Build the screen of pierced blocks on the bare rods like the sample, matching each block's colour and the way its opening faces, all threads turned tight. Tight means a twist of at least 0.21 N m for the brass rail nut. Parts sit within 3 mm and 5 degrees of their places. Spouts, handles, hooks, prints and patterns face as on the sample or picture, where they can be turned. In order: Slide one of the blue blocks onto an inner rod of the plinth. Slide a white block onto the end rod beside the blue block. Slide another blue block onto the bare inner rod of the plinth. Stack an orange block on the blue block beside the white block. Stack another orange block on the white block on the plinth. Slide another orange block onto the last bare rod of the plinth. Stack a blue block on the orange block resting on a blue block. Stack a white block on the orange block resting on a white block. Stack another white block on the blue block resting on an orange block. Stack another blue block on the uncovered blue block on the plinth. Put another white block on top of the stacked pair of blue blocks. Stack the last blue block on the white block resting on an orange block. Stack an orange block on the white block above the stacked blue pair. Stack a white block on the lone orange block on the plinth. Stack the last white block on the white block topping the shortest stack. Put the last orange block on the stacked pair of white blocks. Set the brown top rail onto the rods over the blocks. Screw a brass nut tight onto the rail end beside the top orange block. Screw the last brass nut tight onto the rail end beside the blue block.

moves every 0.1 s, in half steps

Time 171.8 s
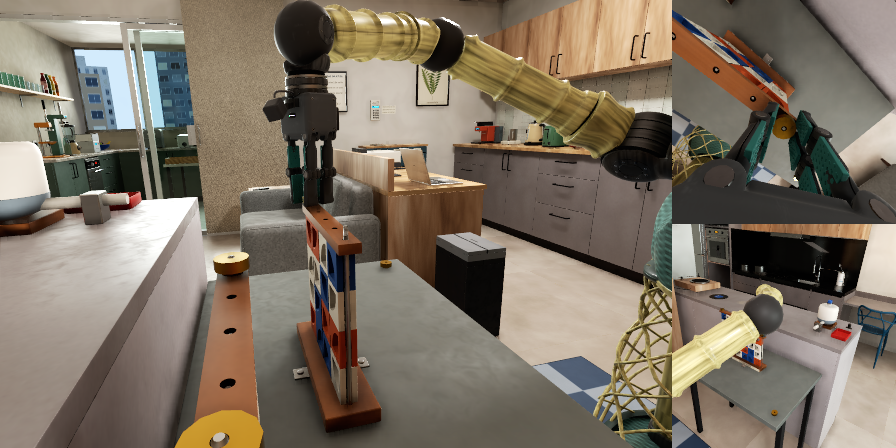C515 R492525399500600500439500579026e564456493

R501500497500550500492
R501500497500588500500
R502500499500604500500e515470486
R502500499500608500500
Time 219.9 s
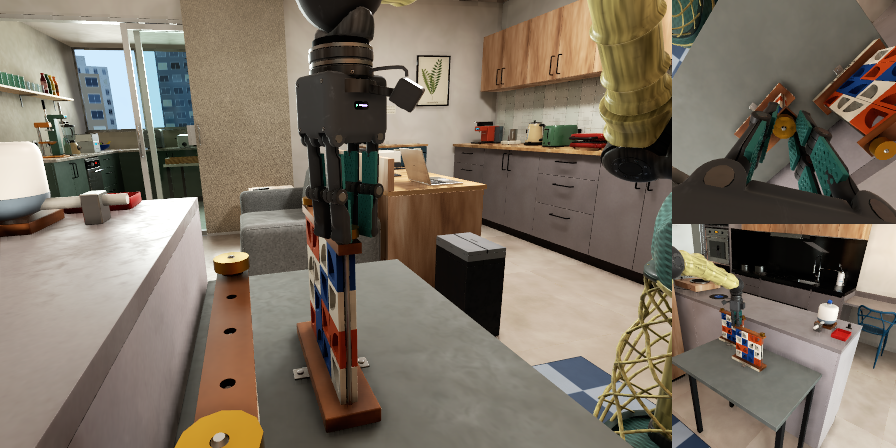C515 R505525349500600499418500443025e603431408

R502502499501596502500
R502502499503584501500
R502502499502568499500
R502502499500548500500
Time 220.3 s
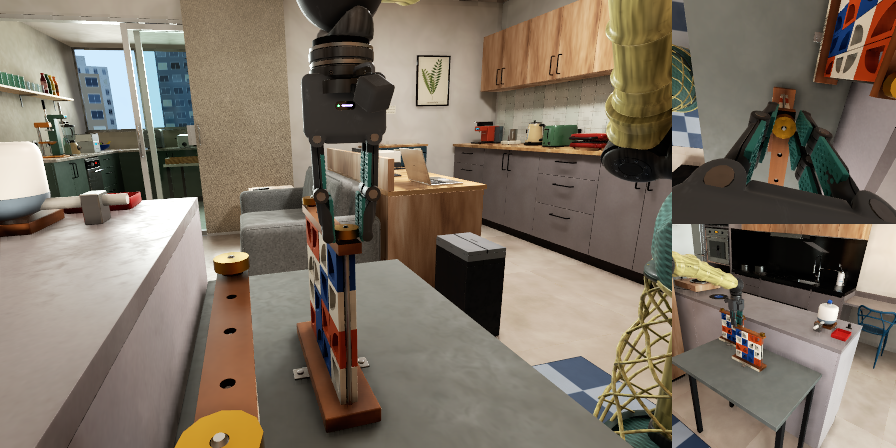C515 R505525349500600500400500495026e608433399

R502502499500526500500
hold
hold
R502502499500528500500
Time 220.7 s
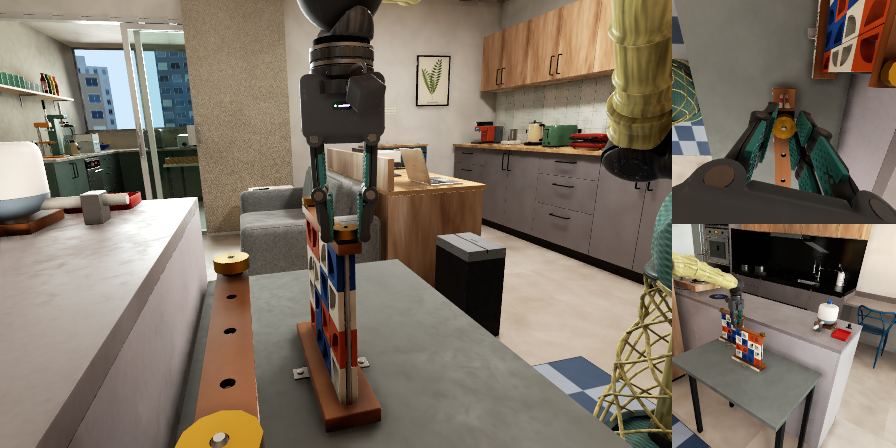C515 R505525349500600500400500504026e609434398

R502502499500550500500
R502502499500538500500
R502502499500516500500
hold
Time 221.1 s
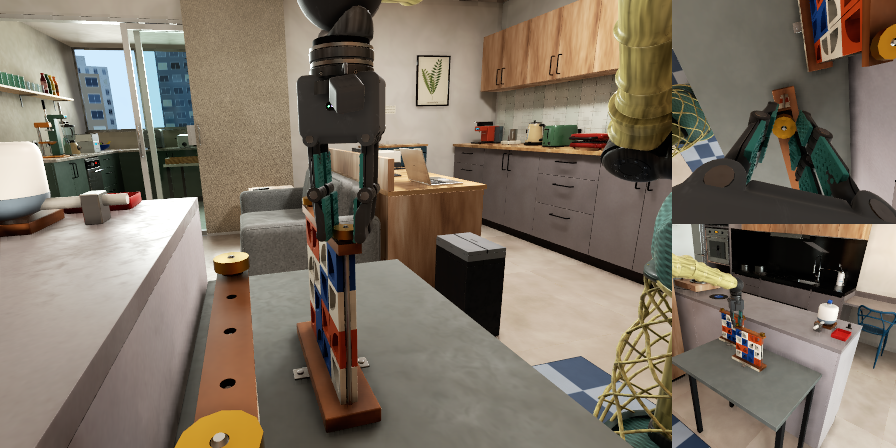C515 R505525349500600500403500525027e611435395

hold
R502502499500504500516
hold
hold
hold
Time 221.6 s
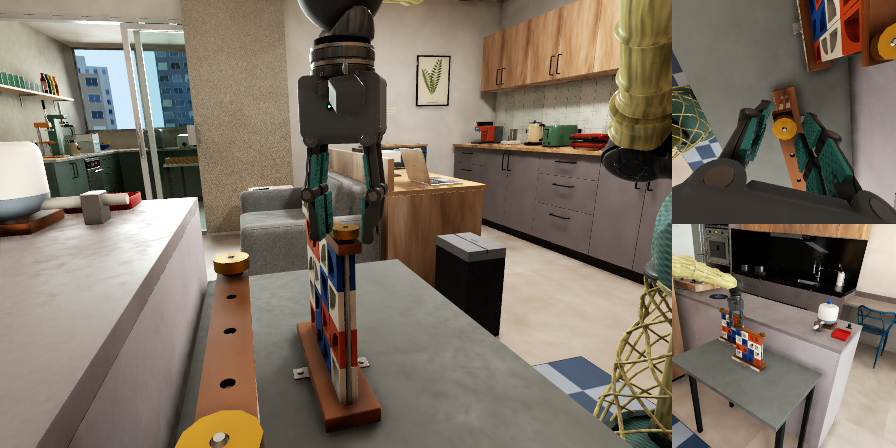C515 R505525348500600500404500526043e611435395

R501494502
R501478502
R500456500
R500432500
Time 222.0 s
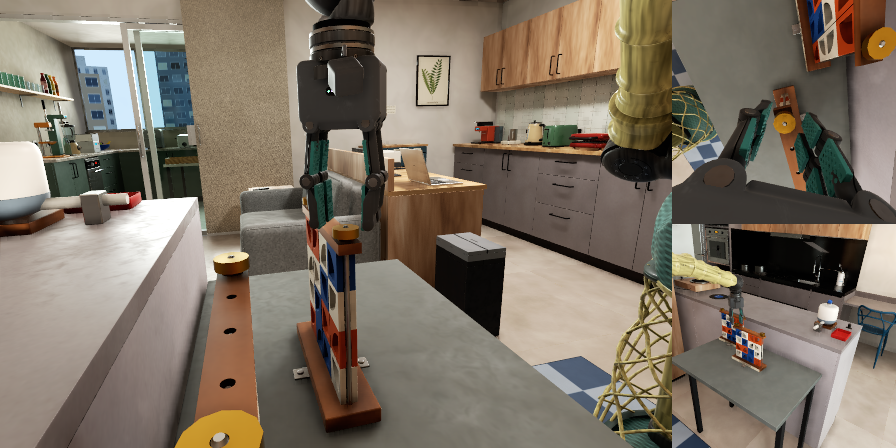C515 R505520349500600500404500527043e612434396

R509426503
R526432507
R548442512
R570450516e560438533
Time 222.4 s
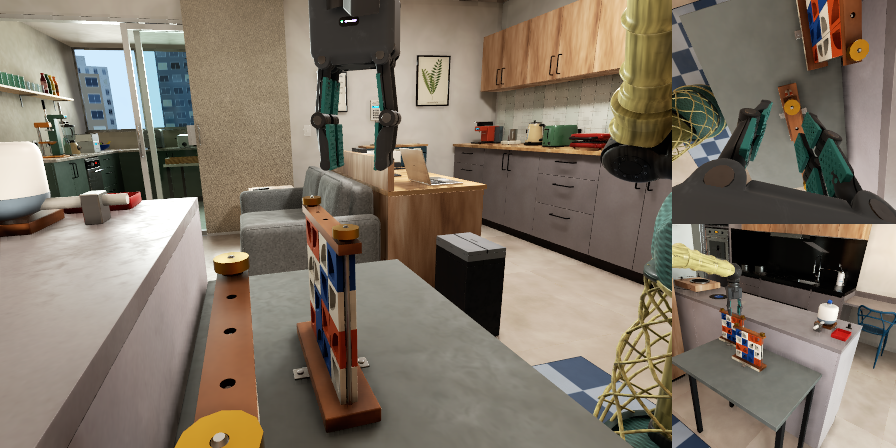C515 R510505350500600500404500527043e618427398

R572460515e553436544
R552474514
R529492508
hold
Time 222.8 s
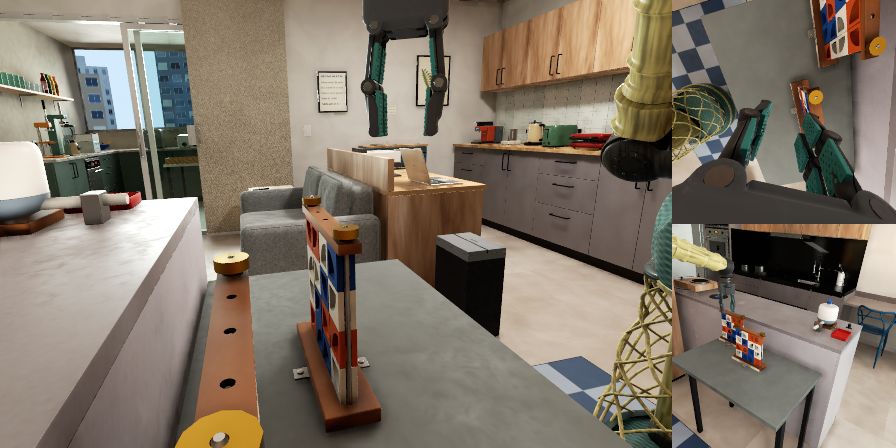C515 R521499353499600500404499527043e628417404

hold
R500500500
hold
hold
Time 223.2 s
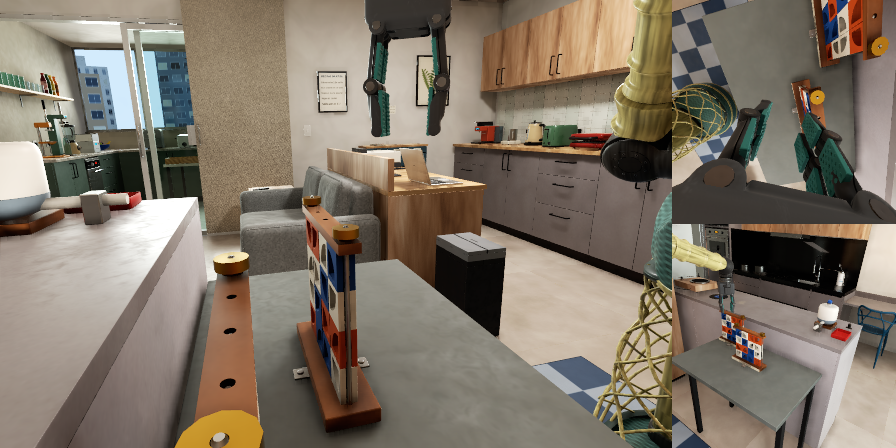C515 R522499353500600500404500527043e628417404

hold
hold
hold
hold
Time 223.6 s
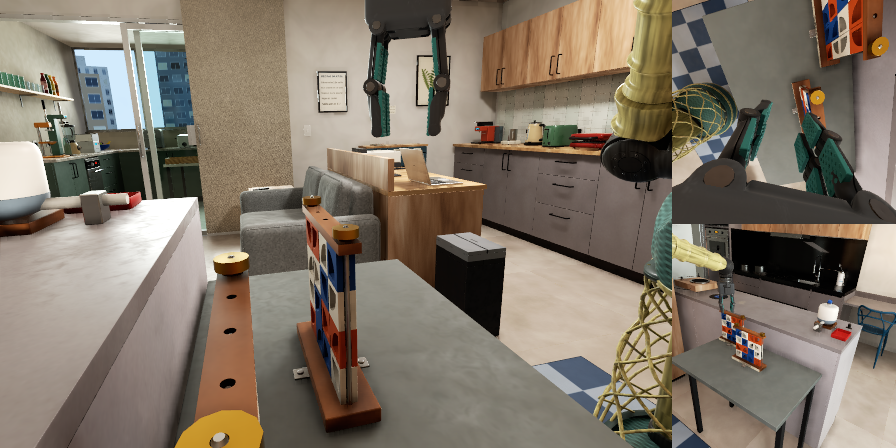C515 R522499353500600500404500527043e628417404

hold
hold
hold
hold
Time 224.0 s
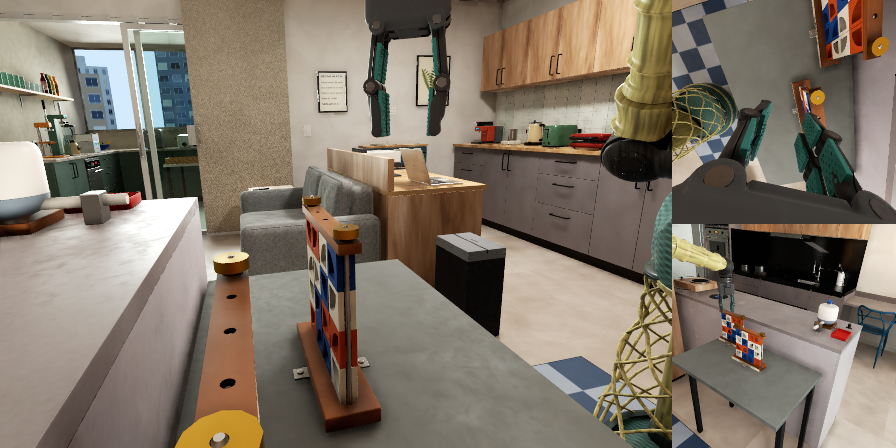C515 R522499353500600500404500527043e628417404

done
